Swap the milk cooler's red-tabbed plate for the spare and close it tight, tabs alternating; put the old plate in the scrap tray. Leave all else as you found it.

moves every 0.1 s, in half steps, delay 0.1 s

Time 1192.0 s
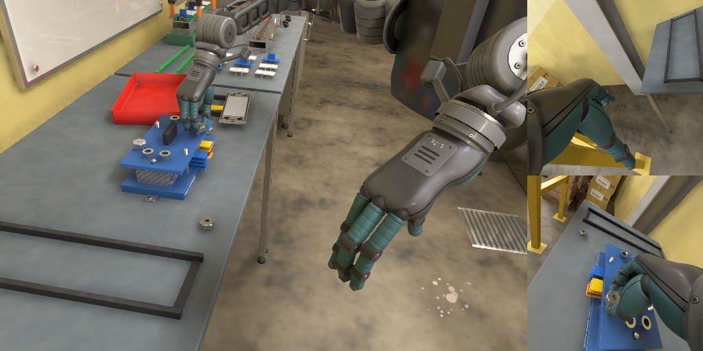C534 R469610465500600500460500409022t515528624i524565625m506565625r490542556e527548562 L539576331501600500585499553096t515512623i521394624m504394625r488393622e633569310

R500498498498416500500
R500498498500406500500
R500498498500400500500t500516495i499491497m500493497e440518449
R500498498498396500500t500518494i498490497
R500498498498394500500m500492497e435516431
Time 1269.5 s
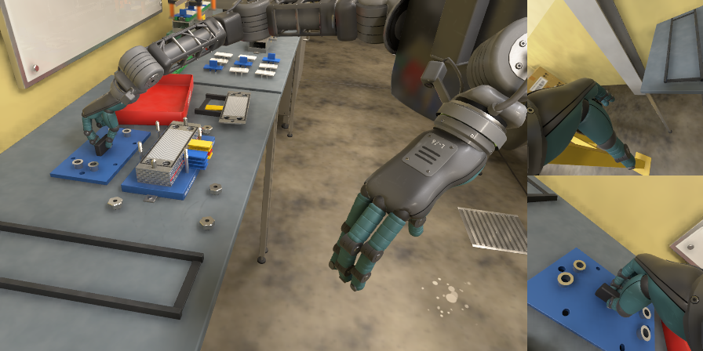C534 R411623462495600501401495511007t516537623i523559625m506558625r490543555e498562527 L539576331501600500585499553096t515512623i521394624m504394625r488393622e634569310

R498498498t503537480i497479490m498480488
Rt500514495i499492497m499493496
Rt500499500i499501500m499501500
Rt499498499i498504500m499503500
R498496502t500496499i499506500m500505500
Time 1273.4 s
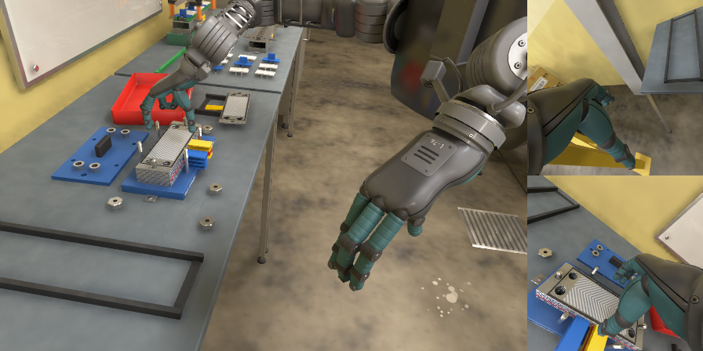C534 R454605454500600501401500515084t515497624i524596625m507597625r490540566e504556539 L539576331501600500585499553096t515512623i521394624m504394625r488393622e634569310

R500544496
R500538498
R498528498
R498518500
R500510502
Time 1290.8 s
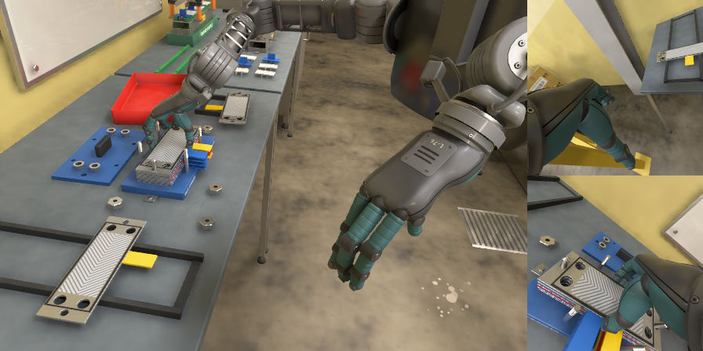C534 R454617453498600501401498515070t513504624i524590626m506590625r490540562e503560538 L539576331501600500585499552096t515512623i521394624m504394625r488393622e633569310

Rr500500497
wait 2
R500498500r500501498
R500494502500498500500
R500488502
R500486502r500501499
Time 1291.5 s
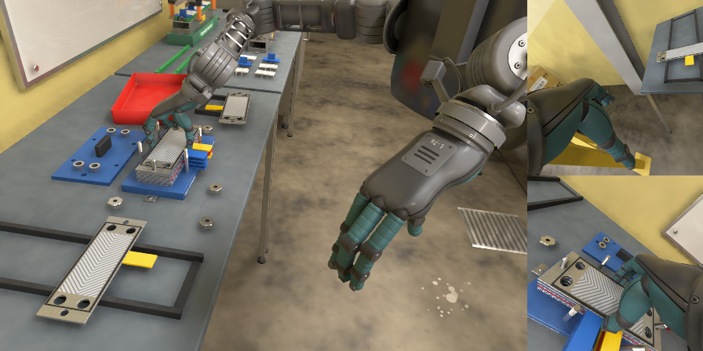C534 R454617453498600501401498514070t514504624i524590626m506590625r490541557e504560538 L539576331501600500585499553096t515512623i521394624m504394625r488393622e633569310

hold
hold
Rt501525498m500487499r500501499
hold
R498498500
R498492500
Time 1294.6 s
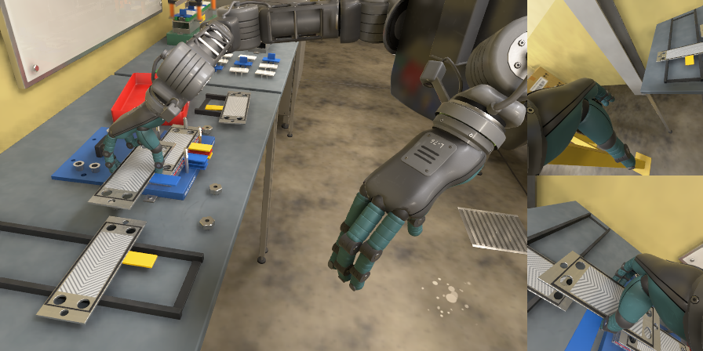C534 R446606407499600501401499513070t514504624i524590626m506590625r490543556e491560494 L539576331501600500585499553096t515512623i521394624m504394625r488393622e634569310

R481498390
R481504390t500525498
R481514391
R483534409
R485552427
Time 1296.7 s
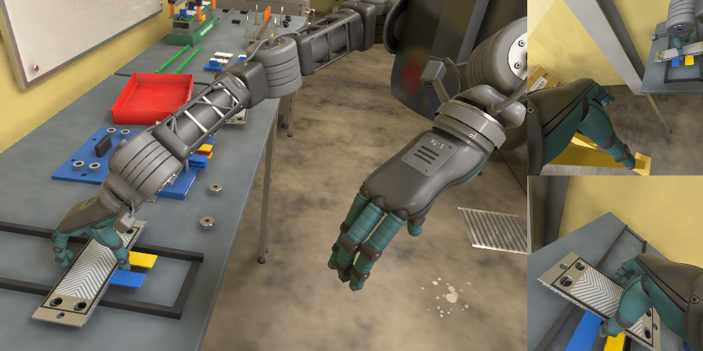C534 R439625366499600501401499513086t513496624i524598625m506597626r490542559e511565441 L539576331501600500585499553096t515512623i521394624m504394625r488393622e633569310

Rr500499505
R500500502r500499505
R500498502
hold
hold
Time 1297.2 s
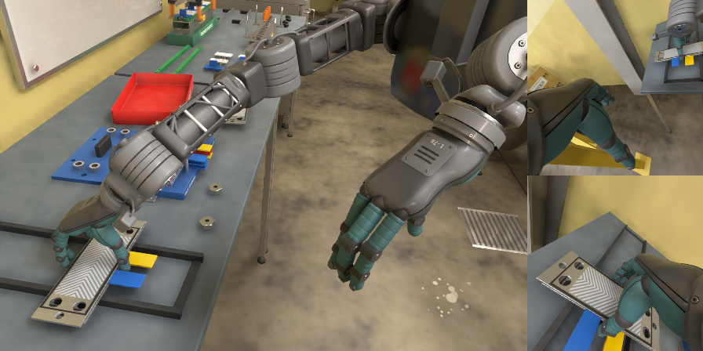C534 R439625367499600501401499513084t515497624i524597626m506596626r490540566e510565442 L539576331501600500585499553096t515512623i521394624m504394625r488393622e633569310

hold
R500470502
R501438508e471470528
R502418530
R506422554
R514440581
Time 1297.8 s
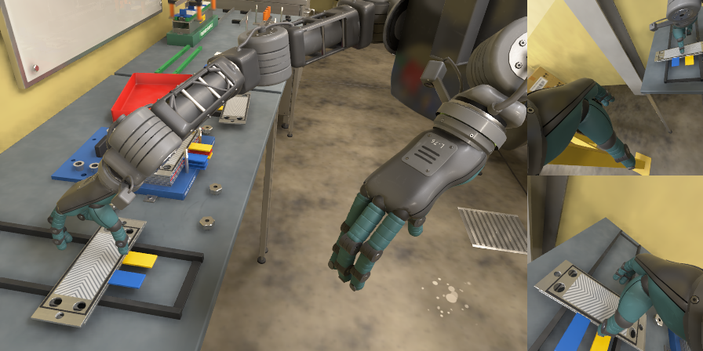C534 R440614369499600501401499513084t515497624i524597626m506596626r490540566e504560449 L539576331501600500585499553096t515512623i521394624m504394625r488393622e634569310

R520464598502502498500
R521486608
R519496609e470500620
R519502610
R519502612
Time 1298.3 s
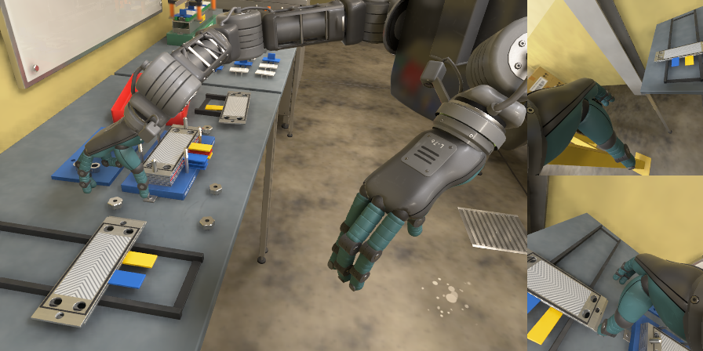C534 R444604394498600501401498514084t515497624i524597626m506596626r490540566e492559479 L539576331501600500585499552096t515512623i521394624m504394625r488393622e634569310

R519502610
R519502610500502498500
R519502609
R519502609e521488606
R519500609
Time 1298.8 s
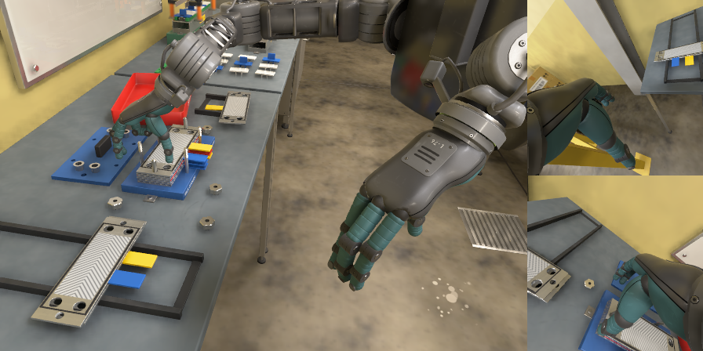C534 R449604423498600500401498515084t515497624i524597626m506596626r490540566e492560510 L539576331501600500585499552096t515512623i521394624m504394625r488393622e634569310

R517500607
R518500597
R514500583
R509502557500502500500
R506506534
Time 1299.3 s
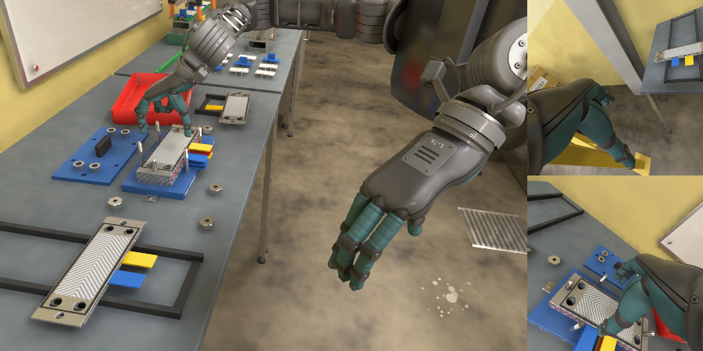C534 R453604450499600501401498514084t515497624i524597626m506596626r490540566e501557535 L539576331501600500585499552096t515512623i521394624m504394625r487393622e633569310

hold
R500502504
hold
hold
R500524496
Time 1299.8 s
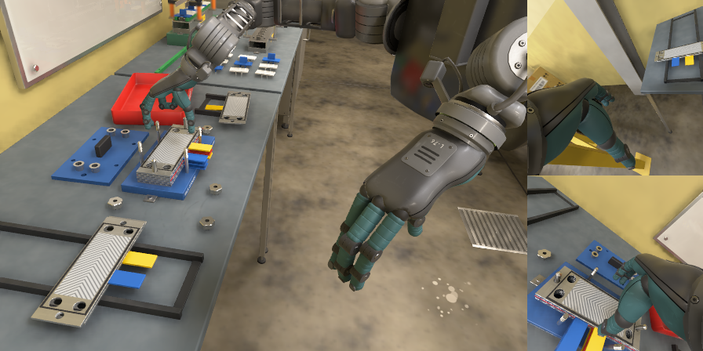C534 R454605454498600501401498515084t515497624i524597626m506596626r490540566e504556539 L539576331501600500585499553096t515512623i521394624m504394625r488393622e633569310

R499548494
R501558494
R500548496500500502500
R500534498
R500520500
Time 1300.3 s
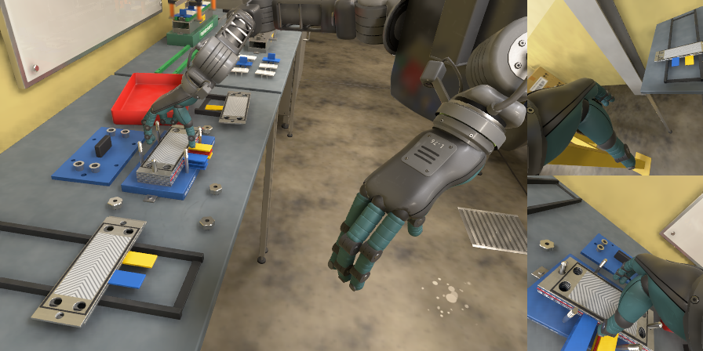C534 R454615453498600501401498515084t515497624i524597626m506596626r490540566e503560538 L539576331501600500585499553096t515512623i521394624m504394625r488393622e633569310

R498510500
R500506502
R500506502
Rt501501501
hold
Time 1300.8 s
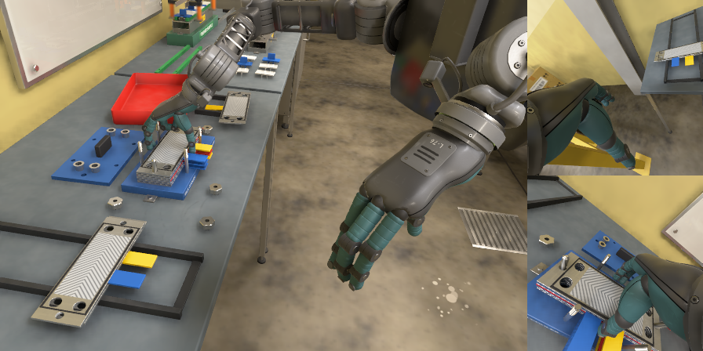C534 R453618453498600501401498515085t514496624i524597626m506596626r490540566e503560538 L539576331501600500585499552096t515512623i521394624m504394625r488393622e633569310

Rt501507501i500496500m500496500
Rt501504500
Ri500496500m500495500
R500500500t501503500i500496500m500495500
Rt501504500i500496500m500495500
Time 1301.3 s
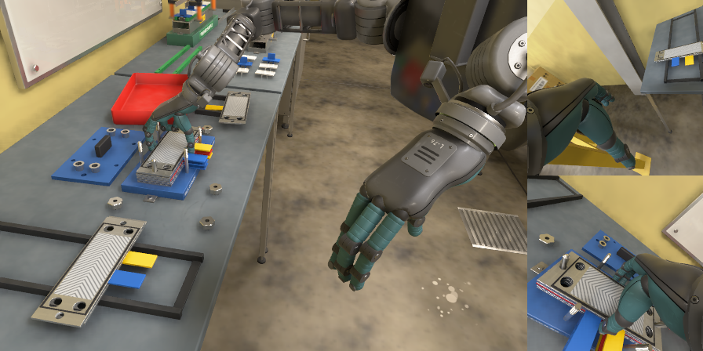C534 R454619453498600501401498515077t514500624i524592626m506592626r490540566e503561538 L539576331501600500585499553096t515512623i521394624m504394625r488393622e633569310

Rt501505500i500496500m500500499
Ri500501500m500501500
Rt501508500i500496500m500496499r500500499
Rt501516500i499491500m500490499r500500497
Rt502523499i499486500m500486498
Rr500500497
Rt502525499i499486500m499486499r500500497
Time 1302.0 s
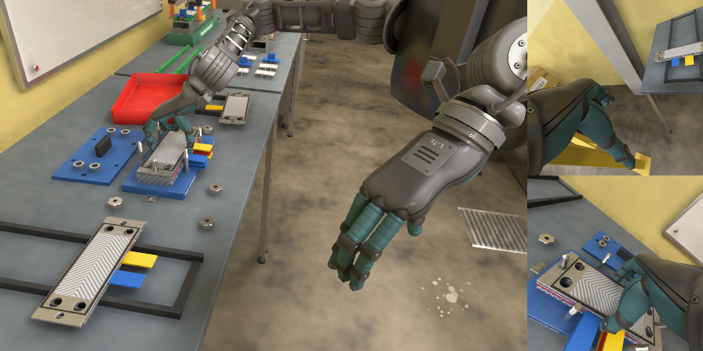C534 R454619453498600501401498515071t514504624i524590625m507590625r490541564e504561538 L539576331501600500585499553096t515512623i521394624m504394625r488393622e633569310

hold
Rr500500497
hold
Rr500501497
R500498498
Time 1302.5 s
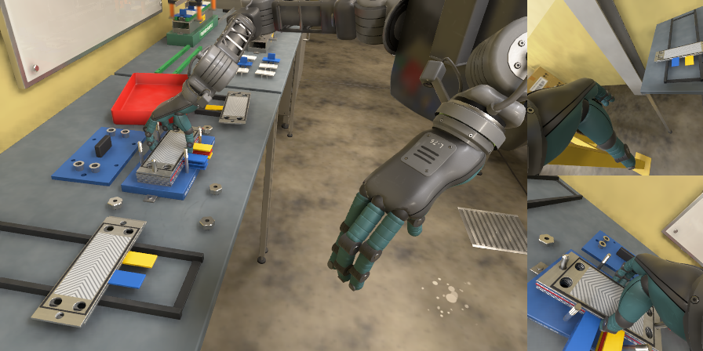C534 R453619453498600501401498515070t514503624i523589625m506589625r490541559e504561538 L539576331501600500585499553096t515512623i521394624m504394625r488393622e633569310

R500494498
R500490498m500487498r500501498
R498486500
R498490500
hold
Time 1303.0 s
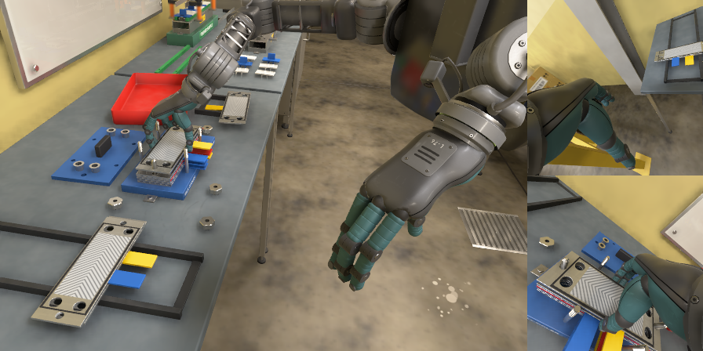C534 R453617453498600501401498515070t515503624i523589625m506589625r490542556e503560538 L539576331501600500585499553096t515512623i521394624m504394625r488393622e633569310

hold
R500492502
R498484502t500526498r500501500
R498482502502500500500
R500484500
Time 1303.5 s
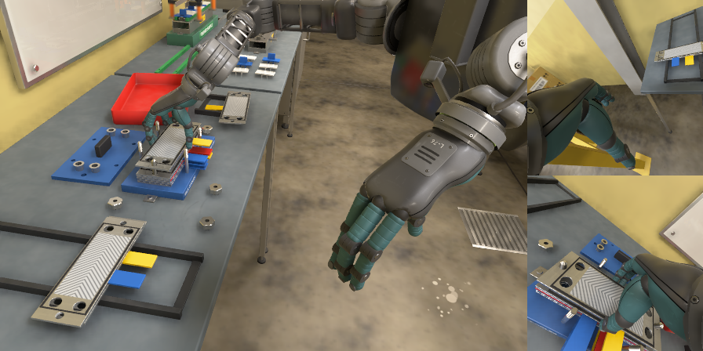C534 R453615454498600501401498515070t515503624i523589625m506589625r490543556e504560538 L539576331501600500585499553096t515512623i521394624m504394625r488393622e633569310

R500490500e498488498
Re500492502
hold
R500500500
R500498500
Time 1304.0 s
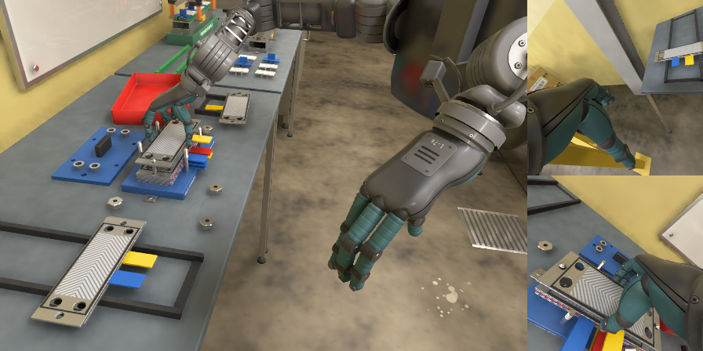C534 R453613454498600502401498515070t514503624i523589625m506589625r490543556e503558538 L539576331501600500585499553096t515512623i521394624m504394625r488393622e634569310

R500492500
R500486498
R500482500
R500482500
R498484500
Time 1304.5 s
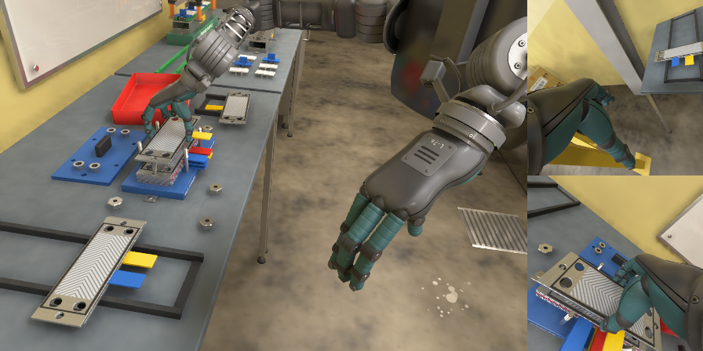C534 R453610453498600502401498515070t514503624i523589625m506589625r490543556e503558538 L539576331501600500585499552096t515512623i521394624m504394625r488393622e634569310

R500486498
R500490500
R500496500
hold
hold
R495492472
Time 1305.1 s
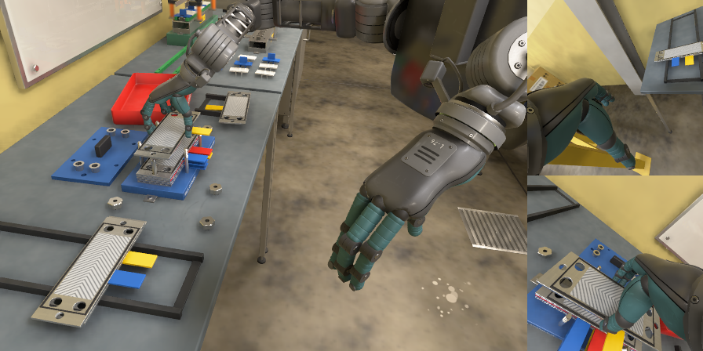C534 R453608453498600502401498515070t514503624i523589625m506589625r490543556e503557538 L539576331501600500585499553096t515512623i521394624m504394625r488393622e634569310

R489486443
R486488415
R482496399e459506406
R483500391
R481498391
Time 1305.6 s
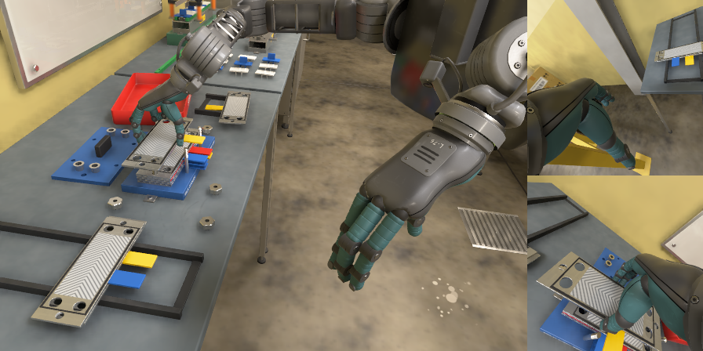C534 R451606437498600502401498515070t514503624i523589625m506589625r490543556e496559523 L539576331501600500585499553096t515512623i521394624m504394625r488393622e634569310

R481498391
R481498391500500500500
R481500391
R481498391e501494389
R481498391e508488384
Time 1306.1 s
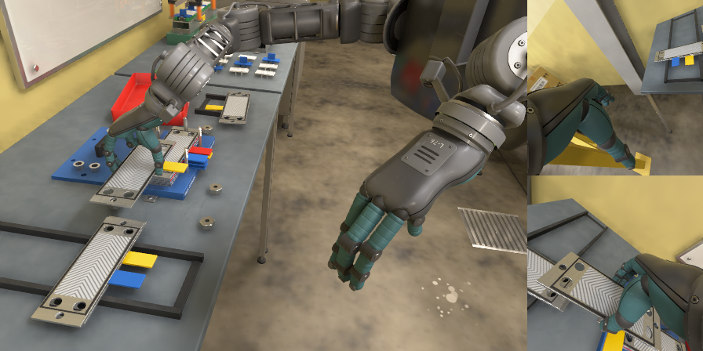C534 R446606408499600502401499516070t514503624i523589625m506589625r490543556e491561493 L539576331501600500585499553096t515512623i521394624m504394625r488393622e633569310

R481498391
R481504391
R481514393
R483534407
R487552423498502502500
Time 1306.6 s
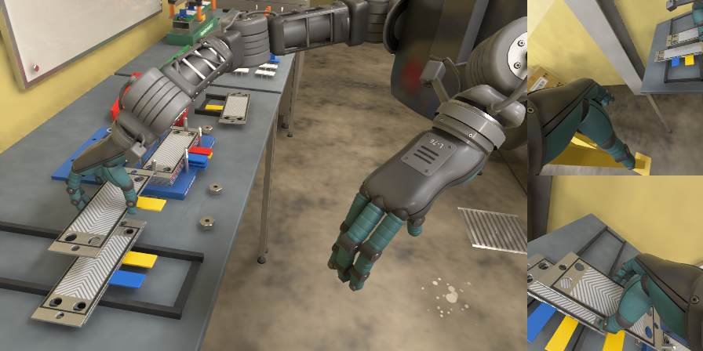C534 R441608380500600502401499516070t514503624i523589625m506589625r490543556e497559461 L539576331501600500585499553096t515512623i521394624m504394625r488393622e633569310

R490562453
R495560478
R496548497
R498530500
R498514498
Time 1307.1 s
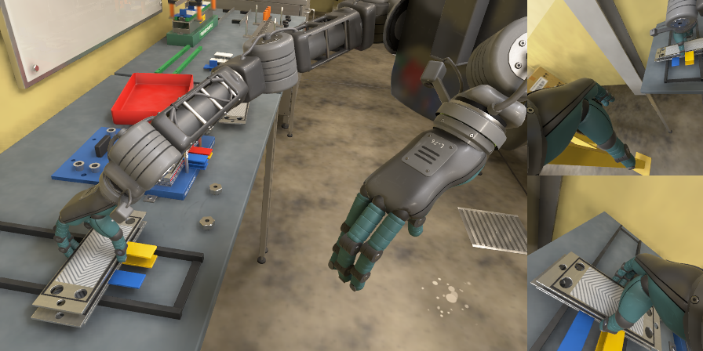C534 R439622368499600502401499516070t514503624i523589625m506589625r490543556e509564443 L539576331501600500585499553096t515512623i521394624m504394625r488393622e633569310

hold
hold
hold
Rt501519499i500491500m500490499
R500500500t500507500i500497500m500497500
Rt500499500i500501500m500501500
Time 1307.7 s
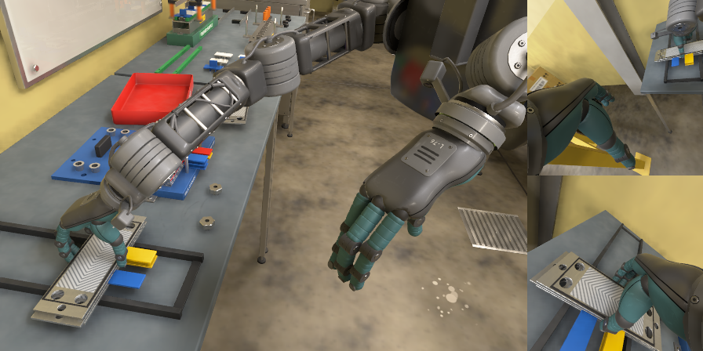C534 R439624368499600502401499516070t514503624i524589625m506589625r490543556e510564442 L539576331501600500585499553096t515512623i521394624m504394625r488393622e634569310

Rt500497500i500503500m500503500
Rt500495500i500505500m500505500
Rt501495500i500507500m500507500r500498504
Rt501497500i500505500m500505500r500499505
Rt501500500r500499505
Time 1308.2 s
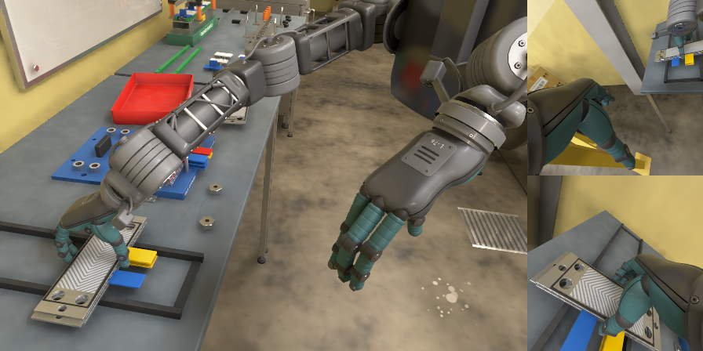C534 R439624368499600502401499516082t514497624i524594625m506594625r490543557e510565442 L539576331501600500585499553096t515512623i521394624m504394625r488393622e634569310

Rr500499505
R500500498r500499505
Rr500499504
R500498498
hold
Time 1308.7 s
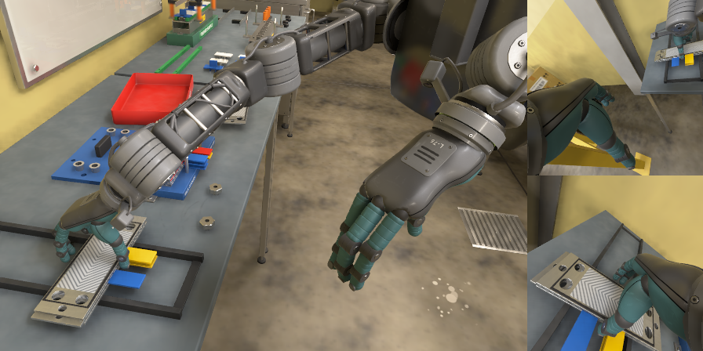C534 R439624368499600502401499516084t515497624i524597625m506597625r490541565e510564442 L539576331501600500585499553096t515512623i521394624m504394625r488393622e634569310

hold
hold
R500470502
R501440508
R504422530e449470564
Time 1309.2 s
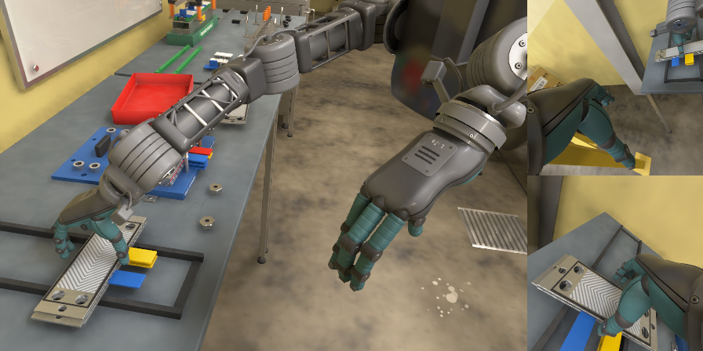C534 R439619368499600502401499516084t515497624i524597625m506597625r490541566e510564443 L539576331501600500585499553096t515512623i521394624m504394625r487393622e633569310

R509426555e437470594
R514444583500498498500e435484615
R518468601e444496623
R521488608
R521498608
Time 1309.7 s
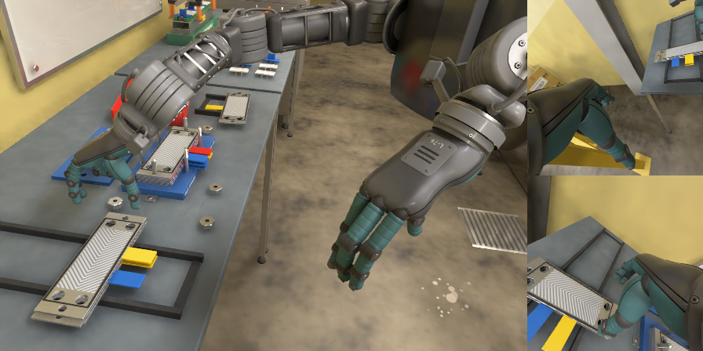C534 R442604386498600501401498516084t515497624i524597625m506597625r490541566e495558467 L539576331500600500585499552096t515512623i521394624m504394625r488393622e633569310

R519502609
R519502609
R519504609
R519504609
R519502609e515492609
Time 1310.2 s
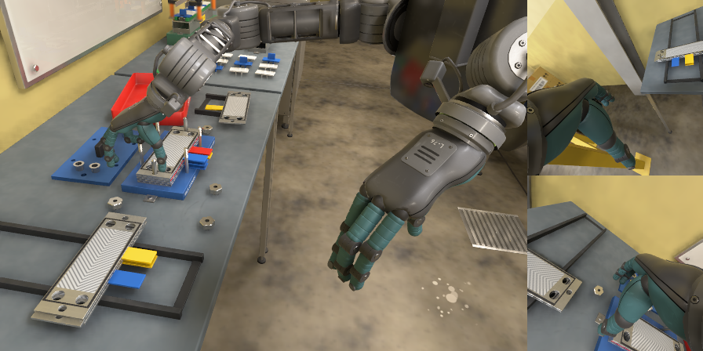C534 R447604415498600501401498515084t515497624i524597625m506597625r490541566e491560498 L539576331500600500585499552096t515512623i521394624m504394625r488393622e633569310

R519500609
R519500607
R519502605
R517500595500498500500
R513500579
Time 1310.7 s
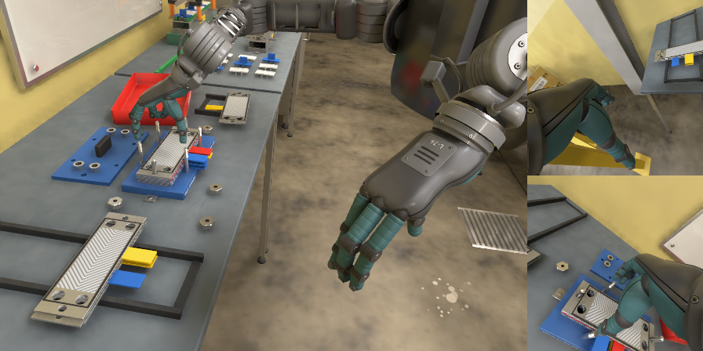C534 R452604444498600501401498515084t515497624i524597625m506597625r490541566e497558527 L539576331501600500585499552096t515512623i521394624m504394625r488393622e634569310

R509502555
R506504532
R502504514
hold
hold
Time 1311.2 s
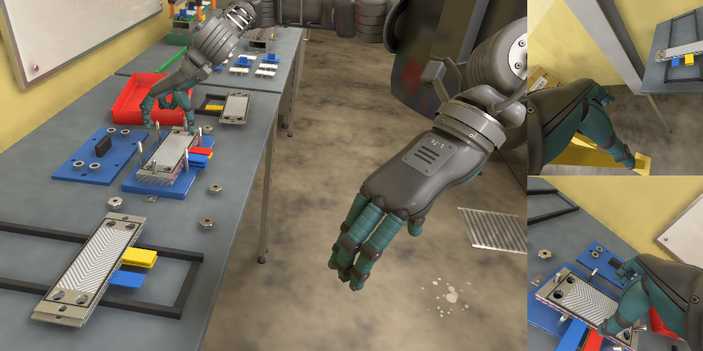C534 R454605454498600501401498515084t515497624i524597625m506597625r490541566e504557539 L539576331501600500585499553096t515512623i521394624m504394625r488393622e634569310

hold
R500528498
R500554496
R502562496
R502552498
R500536498e498504496
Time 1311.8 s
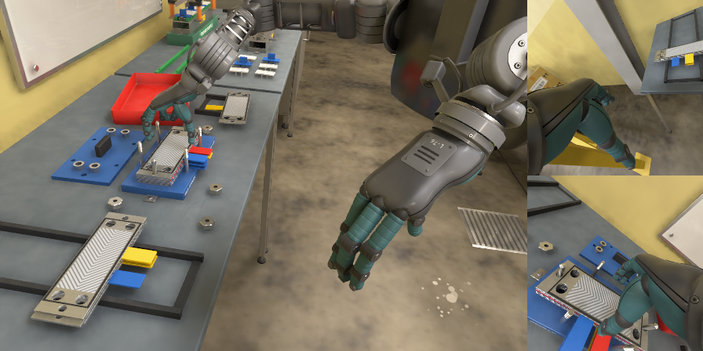C534 R454614454498600501401498515084t515497624i524597625m506597625r490541566e504559538 L539576331501600500585499553096t515512623i521394624m504394625r488393622e634569310

R500522500
R500510500
R500508498
R500504498500502500500
R500502498
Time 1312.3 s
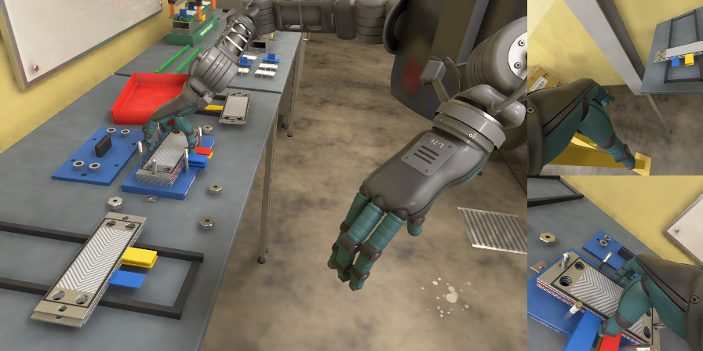C534 R454620453498600501401498514084t514497624i524597625m506597625r490541566e503560538 L539576331501600500585499552096t515512623i521394624m504394625r488393622e633569310

Rt502500501
hold
Rt502506501i500495500m500495500
Rt502504500
Ri500495500m500495500
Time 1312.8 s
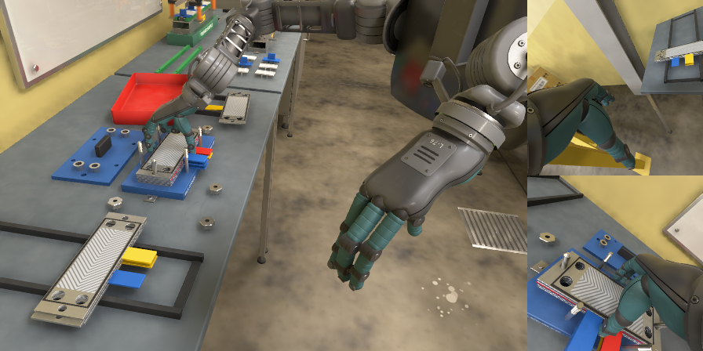C534 R454620453498600501401498515083t514497625i524596625m506596625r490541566e503560537 L539576331501600500585499552096t515512623i521394624m504394625r488393622e633569310

Rt501503500i500495500m500495500
Rt501505500i500501500m500495500
Ri500501500m500501500
Rt502505500
Rt502506500m500501500
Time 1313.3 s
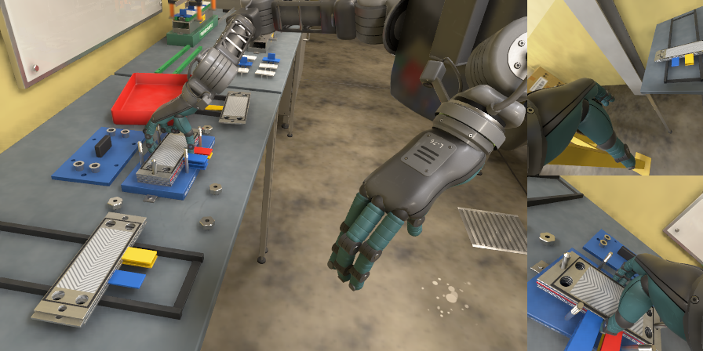C534 R454620453498600501401498515075t513502624i524592625m506592625r490541566e503560537 L539576331501600500585499553096t515512623i521394624m504394625r488393622e633569310

hold
Rt501506500
Rt502506501i500497501m500497500
Rt502515500i499492500m500493499r500500498
Rt503524499i499488500m500488499r500500497
Rt503526498i499488500
Rt503526498i499488500m500488499r500500497
Rt503526498r500500497
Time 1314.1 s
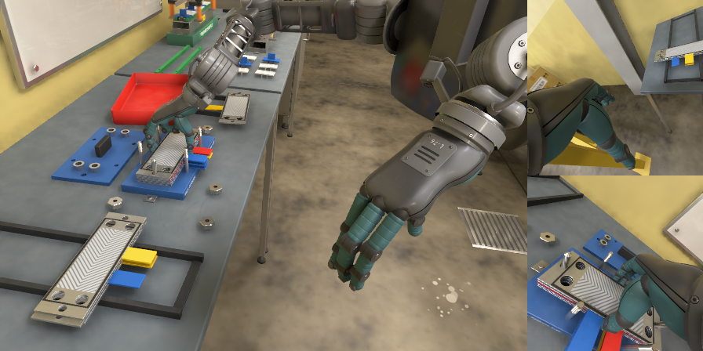C534 R454620453498600501401498515071t513505624i524591625m506591625r490541563e503560537 L539576331501600500585499553096t515512623i521394624m504394625r488393622e633569310

hold
Rr500500497
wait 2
R498498502r500501498
R498494502
R498488502
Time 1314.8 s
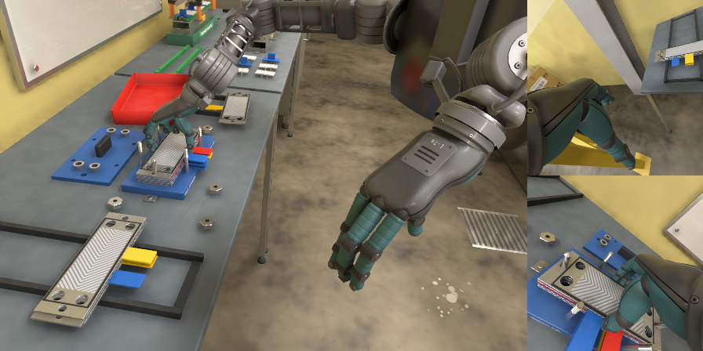C534 R454620453498600501401498515070t514505624i523590625m507590625r490541558e503560537 L539576331501600500585499553096t515512623i521394624m504394625r488393622e633569310

R498486502500500500500m499488499r500501499
hold
R500496500
hold
hold
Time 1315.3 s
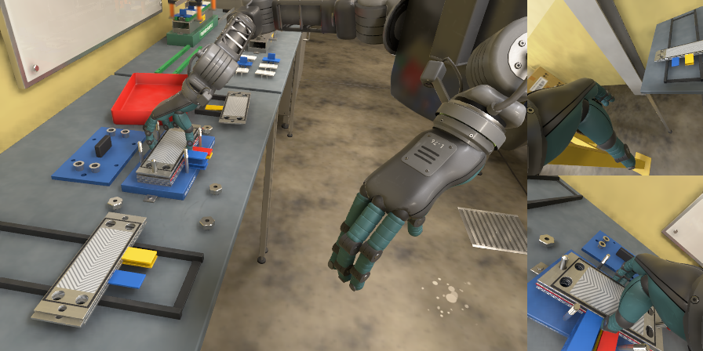C534 R454618454498600501401498515070t514505624i523590625m506590625r490542556e504560538 L539576331501600500585499553096t515512623i521394624m504394625r488393622e633569310

R498492500496500500500
R498484502494500501500
R498482502
R500484500498500500500
R500488500
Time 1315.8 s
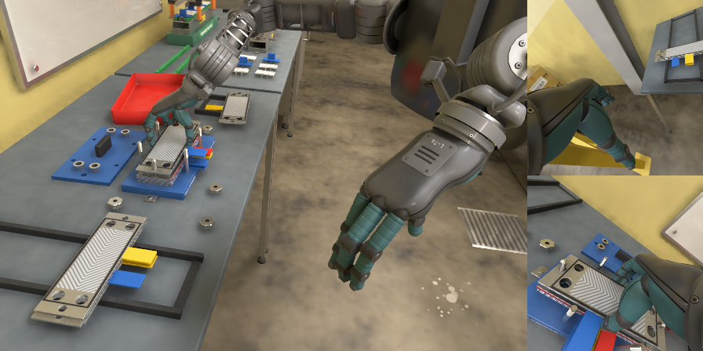C534 R454615454498600498401498515070t514505624i523590625m506590625r490542556e504559539 L539576331501600500585499552096t515512623i521394624m504394625r488393622e633569310

hold
hold
hold
R498494500
R498488500
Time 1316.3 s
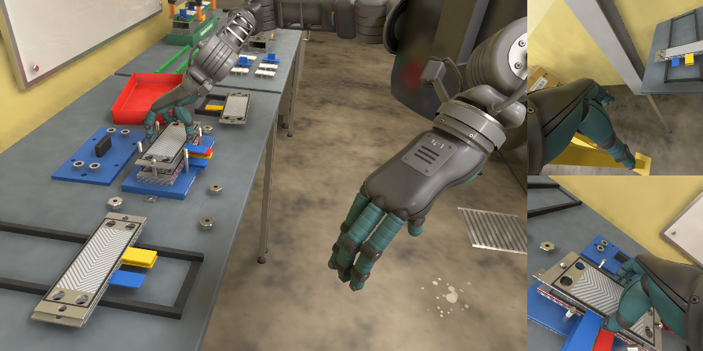C534 R454614454498600498401498514070t514505624i523590625m506590625r490542556e504559540 L539576331501600500585499553096t515512623i521394624m504394625r488393622e633569310

R500484500
R500484500
R498484500
R498484500
R500484500t501526498i500488500r500501499
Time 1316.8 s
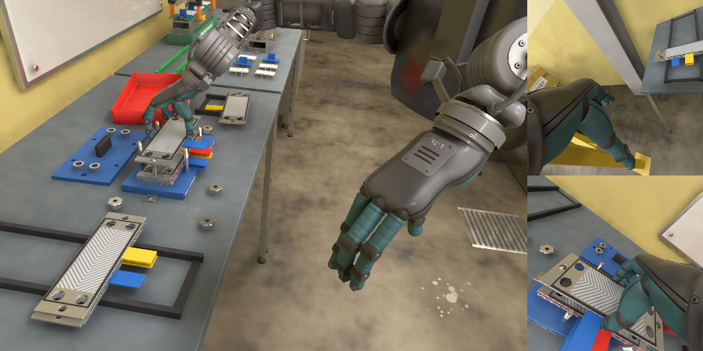C534 R454611454498600498401498514070t514505624i523590625m506590625r490542556e504558540 L539576331501600500585499553096t515512623i521394624m504394625r488393622e633569310

R500484500
hold
hold
hold
R495492472
